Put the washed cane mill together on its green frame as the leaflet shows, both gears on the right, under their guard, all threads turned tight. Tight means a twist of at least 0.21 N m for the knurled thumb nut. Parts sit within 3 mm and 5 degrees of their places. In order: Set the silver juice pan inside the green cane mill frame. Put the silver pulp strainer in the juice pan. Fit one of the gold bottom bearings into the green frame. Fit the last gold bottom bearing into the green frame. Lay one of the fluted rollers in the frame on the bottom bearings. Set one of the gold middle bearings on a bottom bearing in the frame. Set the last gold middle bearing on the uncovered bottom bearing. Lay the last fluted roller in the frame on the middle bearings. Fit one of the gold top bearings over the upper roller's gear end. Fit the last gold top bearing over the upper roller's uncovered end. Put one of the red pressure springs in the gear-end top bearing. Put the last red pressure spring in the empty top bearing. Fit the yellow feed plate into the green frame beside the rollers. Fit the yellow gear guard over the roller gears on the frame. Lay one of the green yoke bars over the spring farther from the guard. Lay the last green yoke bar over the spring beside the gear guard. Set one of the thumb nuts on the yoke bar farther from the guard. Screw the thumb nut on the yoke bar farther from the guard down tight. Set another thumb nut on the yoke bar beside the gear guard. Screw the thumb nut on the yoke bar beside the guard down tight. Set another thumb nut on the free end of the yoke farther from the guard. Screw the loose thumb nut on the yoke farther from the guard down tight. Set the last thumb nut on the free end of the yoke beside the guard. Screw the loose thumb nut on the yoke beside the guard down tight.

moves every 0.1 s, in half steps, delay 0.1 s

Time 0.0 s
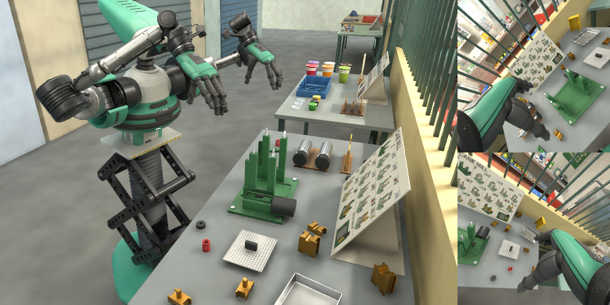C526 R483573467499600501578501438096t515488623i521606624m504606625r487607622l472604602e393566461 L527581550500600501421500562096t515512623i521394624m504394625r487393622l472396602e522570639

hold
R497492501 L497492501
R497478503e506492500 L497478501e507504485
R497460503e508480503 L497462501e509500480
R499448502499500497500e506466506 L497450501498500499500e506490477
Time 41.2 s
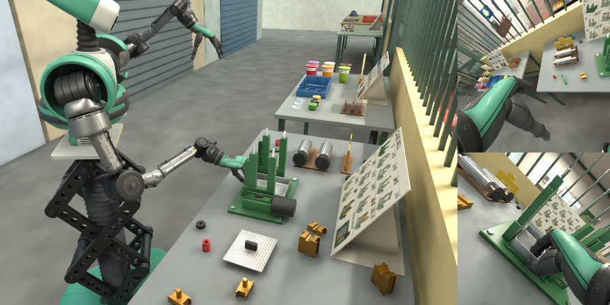C526 R516669526542590487589456489003t516535623i521555625m506552625r488550622l473552609e420636468 L474571623499600500402499478096t515512623i521394624m504394625r487393622l472396602e392565661

Rt499493501i500509500m499511501r500512500l499511500
R498500499502500501500t500496501i500506501
Rt500500501m498503500r499507500l500507501
hold
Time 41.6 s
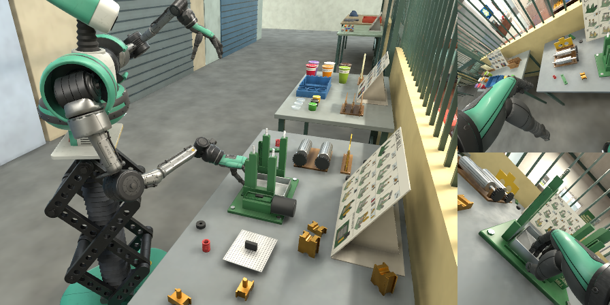C526 R516668526542590488589457488020t515529624i521564625m505563626r488562622l472563609e420636468 L474571623499600500402499478096t515512623i521394624m504394625r487393622l472396602e392565661

R500496500
R500480500l500501500e508496494
R498462499t500499500i500501500m500502500r500502500l500502500
R491448501t500496500i500504500m500504500r500504500l500504500
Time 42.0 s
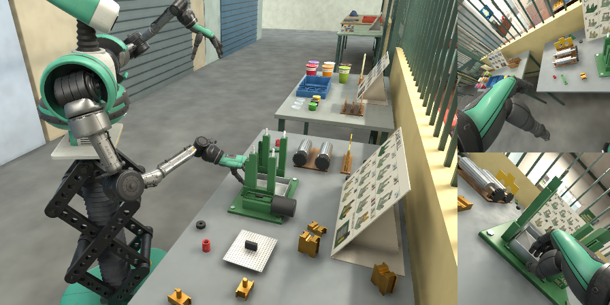C526 R516666526542590487589457488019t515530625i521564626m504563625r488563622l472566610e421635467 L474571623499600500402499478096t515512623i521394624m504394625r487393622l472396602e392565661

R477446505499498502500r500504500
R446464509499492502500
R418486504501484504500
R410500478501472509500e452490416
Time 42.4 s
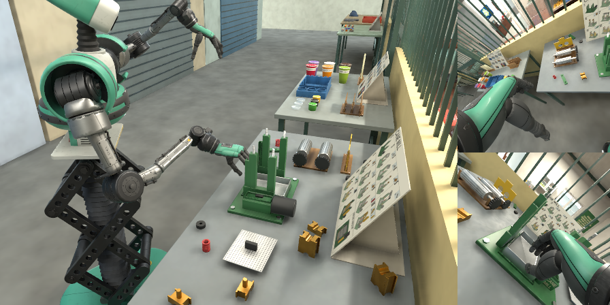C526 R508657528542590489590458492026t515526625i521568626m504567625r488568622l473569610e416636463 L474571623499600500402499478096t515512623i521394624m504394625r487393622l472396602e392565661

R418504447502464513500e455468377
R446504416501458517500e467436354
R475502399501456517500e482404346
R498498392499456516500
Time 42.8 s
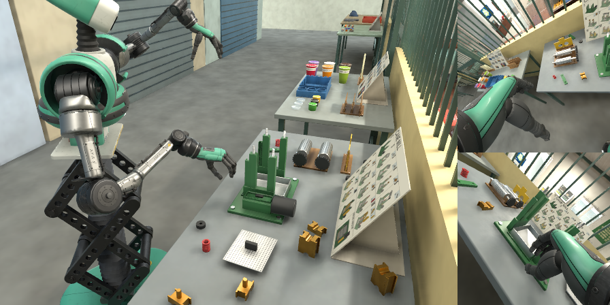C526 R494657518536593499593465513027t515526625i521568626m504567625r488568622l473569610e410629442 L474571623499600500402499478096t515512623i521394624m504394625r487393622l472396602e392565661

R513500391499458516500
R522498391499462516500
R527496395497464514500
R529494408496468511500
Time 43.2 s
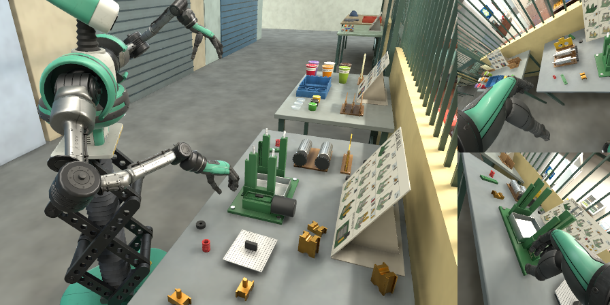C526 R496657493522597507587477544027t515526625i521568626m504567625r488568622l473569610e412594413 L474571623499600500402499478096t515512623i521394624m504394625r487393622l472396602e392565661

R527496418497474509500
R525498424497476508500
R524498428497478508500
R525498430497478508500
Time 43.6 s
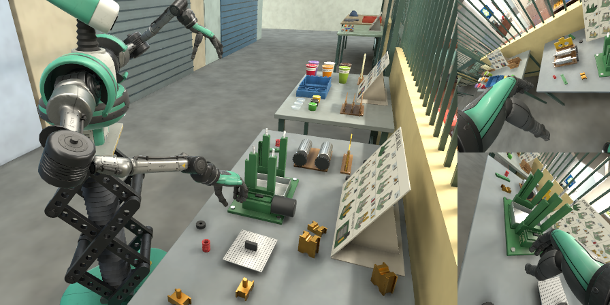C526 R500657478515599508578483560027t515526625i521568626m504567625r488568622l473569610e414582410 L474571623499600500402499478096t515512623i521394624m504394625r487393622l472396602e392565661

R525498430496476507500
R530498422495470509500
R534498410492464510500
R535498408492462510500
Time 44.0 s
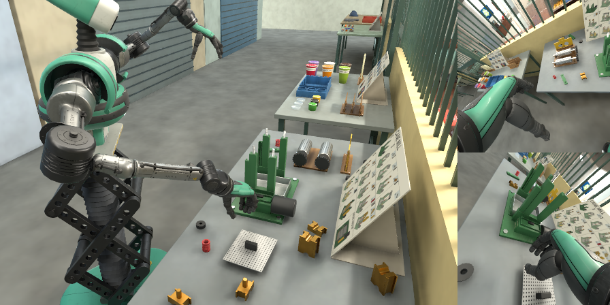C526 R506657462508599506567490573027t515526625i521568626m504567625r488568622l473569610e416581410 L474571623499600500402499478096t515512623i521394624m504394625r487393622l472396602e392565661

R534500412491462508500
R525500432492470506500
R515500454494478506500
R508500475494488504500
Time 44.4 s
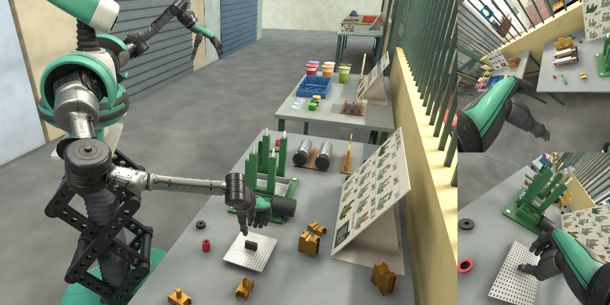C526 R513657443501600502545498589027t515526625i521568626m504567625r488568622l473569610e425592416 L474571622499600500402499478096t515512623i521394624m504394625r487393622l472396602e392565661

hold
R499500497498498499500
hold
hold
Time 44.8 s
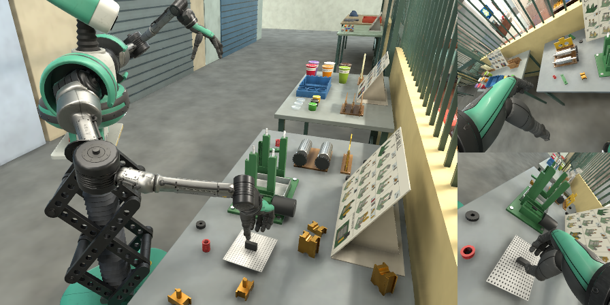C526 R514657441500600501541500591027t515526625i521568626m504567625r488568622l473569610e426592417 L474571623499600500402499478096t515512623i521394624m504394625r487393622l472396602e392565661

hold
R501516498
R503534497498500499500e506508506
R503542499
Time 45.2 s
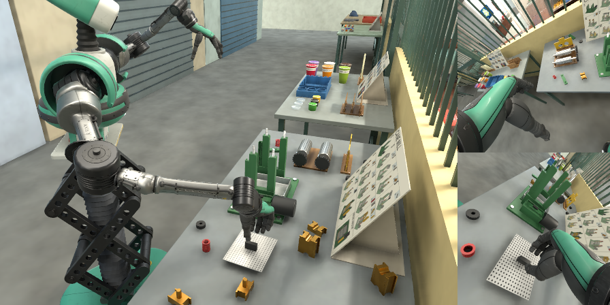C526 R514659440500600500541500591027t515526625i521568626m504567625r488568622l473569610e426593418 L474571623499600500402499478096t515512623i521394624m504394625r487393622l472396602e392565661

R503538499
R500536500
R500530500
R500518500
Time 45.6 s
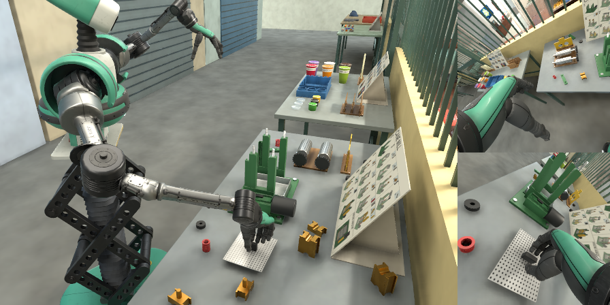C526 R514667440500600500541500591027t515526625i521568626m504567625r488568622l473569610e428596420 L474571623499600500402499478096t515512623i521394624m504394625r487393622l472396602e392565661

hold
hold
Rt500505500i500496500m500497500r500497500l500497500
Rt500507500i500494500m500495500r500494500l500495500
Rt500507500i500494500m500495500l500494500
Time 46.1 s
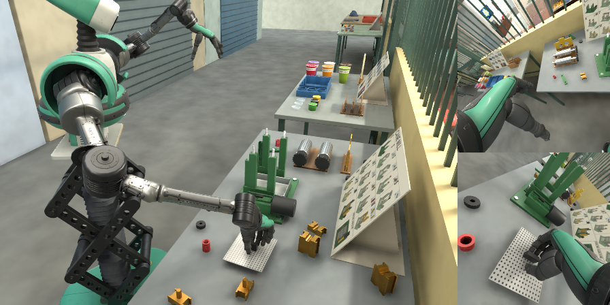C526 R514669440500600500541500591023t515528625i521566626m504566625r488566622l472568610e428597420 L474571623499600500402499478096t515512623i521394624m504394625r487393622l472396602e392565661

Rt500506500i500493500m500495500r500494500l500494500
Rt500505500i500493500m500495500r500494500l500494500
Rt500505500i500498500m500495500
Rt500504499i500496499m500499500r500494500l500494500
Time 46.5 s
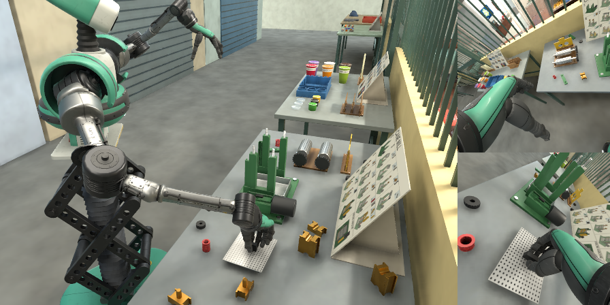C526 R514669440500600500541500591010t515534625i521559626m504560625r488560622l472561610e428597420 L474571623499600500402499478096t515512623i521394624m504394625r487393622l472396602e392565661

Rt501512496i499493497m500499499
Rt502516493i499490496m500497498
Rt501513495i499491497m500497498
Rt501513496i500490497m500495498r500498500l500499500
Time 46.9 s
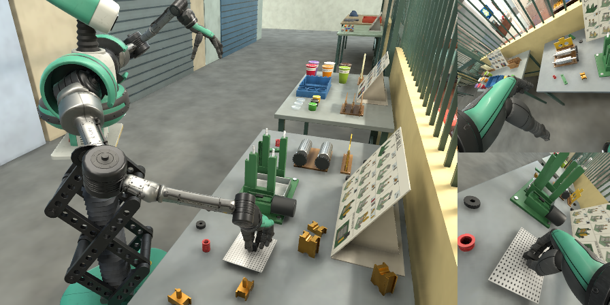C526 R514669440500600500541500591007t515537624i521559626m504559625r488554622l472555610e428597420 L474571623499600500402499478096t515512623i521394624m504394625r487393622l472396602e392565661

Rt502516494i499488496
Rt502518494m501495498
Rt502517494i499489496
Rt502516494
Rt502515495
hold
Rt501514496i500490497
Rm500496499
hold
Rt501513496i499491497
Rt501511496i499492497m500497498
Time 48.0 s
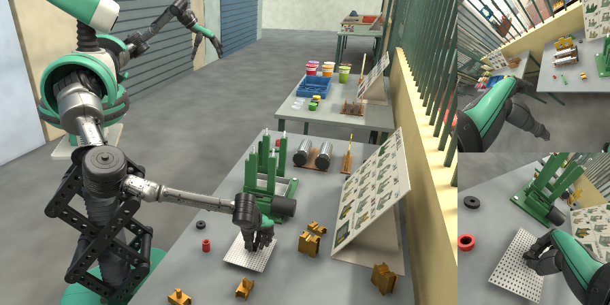C526 R514669440500600500541500591010t515535625i521559626m504560625r488552622l472555610e428597420 L474571623499600500402499478096t515512623i521394624m504394625r487393622l472396602e392565661

Rt501508498i499494498m500498499
Rt500503499i500498499m500499499
R500498500t500499500i500501500m500501500r500501500l500501500
Rt500499500r500502500l500502500
Rt500498500i500502500m500502500r500503500l500503500
R500498500t500498500i500502500m500503500r500503500l500503500
Rt500495500i500506500m500506500r500507500l500506500
Rt500492499i500508499m500507500r500513500l499511500
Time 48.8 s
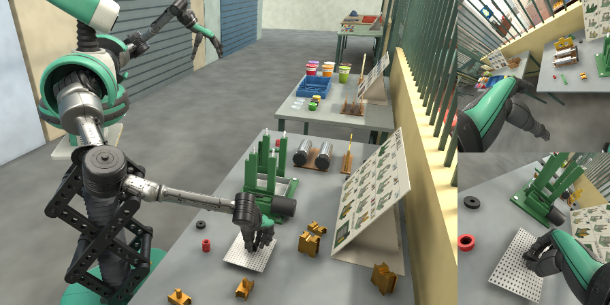C526 R514669440500600500541500591014t515533625i521561626m504562625r488555622l472558610e428597420 L474571623499600500402499478096t515512623i521394624m504394625r487393622l472396602e392565661

Ri500506499m500504500r500511500l499511500
Rt500496500r500507500l501507500
Rt500499500l501503499
Ri500499500
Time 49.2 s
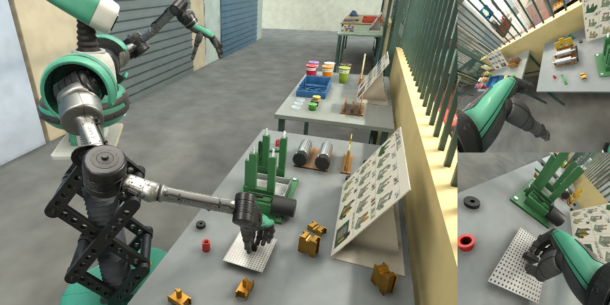C526 R514669440500600500541500591027t515526624i522568625m504568625r488567622l472569609e428597420 L474571623499600500402499478096t515512623i521394624m504394625r487393622l472396602e392565661

hold
R498500499
R498502499
R500502500500498500500
R500502500
R500502500498498499500
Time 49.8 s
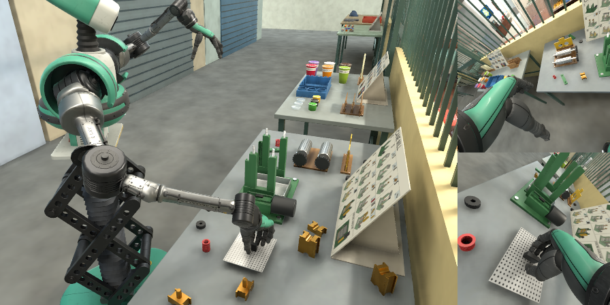C526 R514669440500600500541500591026t515526624i521567625m504568625r488567622l472570609e428597421 L474571623499600500402499478096t515512623i521394624m504394625r487393622l472396602e392565661

hold
Rt500504500i500496500m500495500r500494500l500495500
hold
Rt500504500i500496500m500495500r500494500l500495500
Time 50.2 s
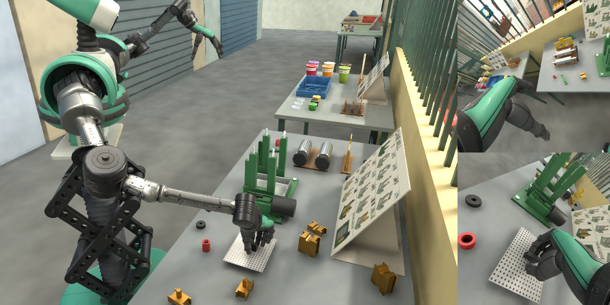C526 R514669440500600499540501592022t515528624i521565625m504565625r488565622l472567609e428597421 L474571623499600500402499478096t515512623i521394624m504394625r487393622l472396602e392565661

Rt500504500i500496500m500495500r500494500l500496500
Ri500496500m500495500r500495500l500496500
Rt500504500i500495500m500495500l500496500
Rt500504500i500495500m500500499l500496500
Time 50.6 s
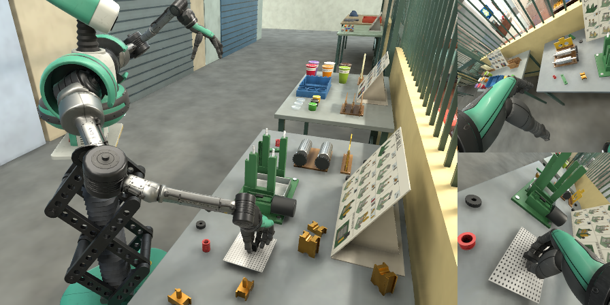C526 R514669440500600499540501592012t515532624i521560625m504559626r488558622l472562609e428597421 L474571623499600500402499478096t515512623i521394624m504394625r487393622l472396602e392565661

Rt500504500m500501500
Rt501505498i499498499m500497499r500496500l500495500
Rt502516494i499492496m500494498
Rt503524490i499487495m500491497
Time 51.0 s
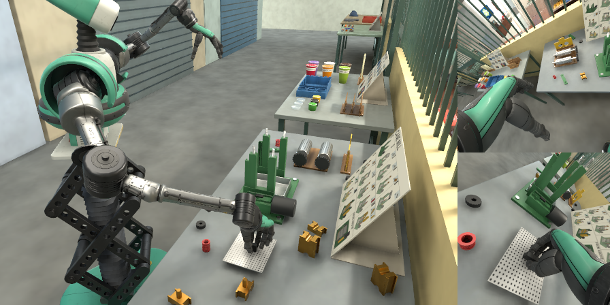C526 R514669440500600499540501592009t515534624i521558625m504558625r488555622l472557609e428597421 L474571623499600500402499478096t515512623i521394624m504394625r487393622l472396602e392565661

Rm500493497
Ri499487495m500492497
Rt502522491r500499500l500499500
Rt502521492m501493497
Rt502519492i499489495
Rt501518493i499489496
R500488500t501516494i499490496m500494497
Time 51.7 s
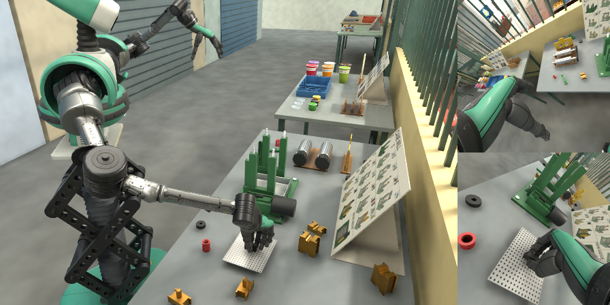C526 R514669440500600499540501592007t515536624i521558625m504557625r488552622l472554609e428597421 L474571623499600500402499478096t515512623i521394624m504394625r487393622l472396602e392565661

R499472502m500494498
R500450513500508500500
R501432528499520502500
R505418542500532500500t501515495
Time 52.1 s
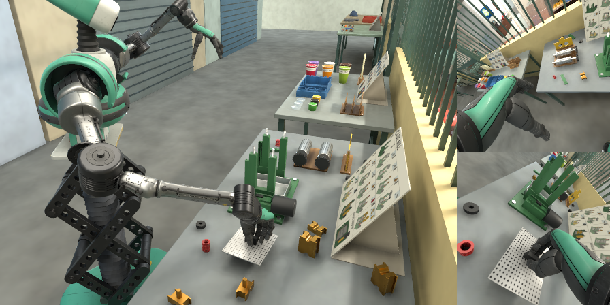C526 R514662442500600499544501590007t515536624i520558625m504558626r488552622l472554609e427595419 L474571622499600500402499478096t515512623i521394624m504394625r487393622l472396602e392565661

R508408551500538500500
R511404556500542500500
R517402556500544500500t501515495i500491497
R521404558503546499500
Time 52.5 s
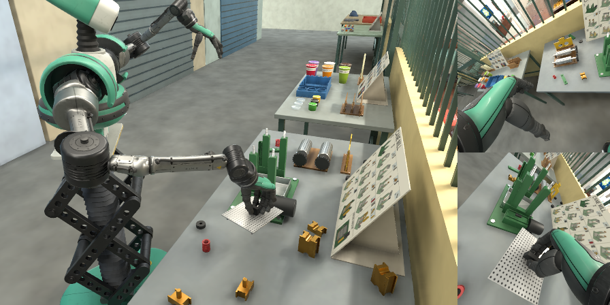C526 R517640454499600498570502571007t515536624i520558625m504557626r488552622l472554609e422584413 L474571623499600500402499478096t515512623i521394624m504394625r487393622l472396602e392565661

R524406561503546499500
R525410565500548500500
R527414570500548500500t500513495
R532420576500550500500e563516538
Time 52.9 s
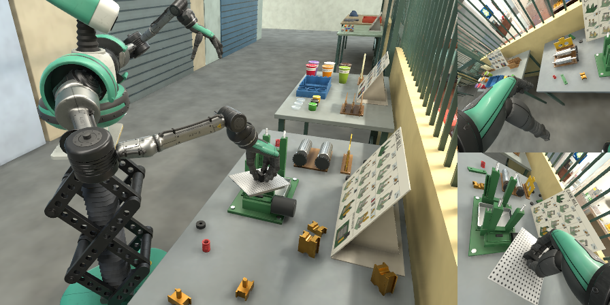C526 R522621468499600499590501543007t515536624i521558625m504558626r488552622l472554609e429584416 L474571622499600500402499478096t515512623i521394624m504394625r487393622l472396602e392565661

R533428583500552500500m500494497
R533440591500552500500t500514495
R530456601500552500500
R528470606498550499500t501516494i500490496
